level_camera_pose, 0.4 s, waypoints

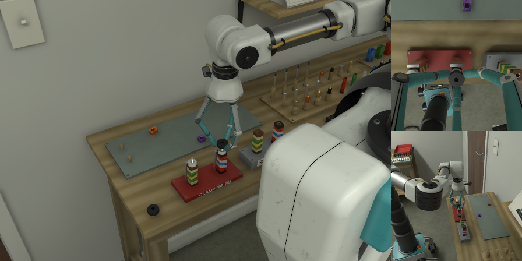R 63 642 765, 1 100 0, 100 -1 1, 25, tips 0 -19 199, 16 9 199, -16 10 199. Camera 748, -1 62 79, 100 1 0
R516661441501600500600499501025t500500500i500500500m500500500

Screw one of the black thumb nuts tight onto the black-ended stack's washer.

R516662441500600500600500500010t500507498i492495497m510496497
